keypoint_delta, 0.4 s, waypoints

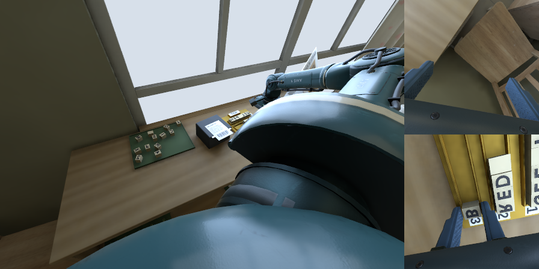R 290 480 563, -1 100 0, -51 0 86, 29. L -507 243 124, 0 100 0, -65 0 -76, 110. Base. Head -50 45. Camera 1292, 0 71 71, 100 0 0

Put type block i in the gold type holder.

R499489500500500500500500500 L500500500 B500500500
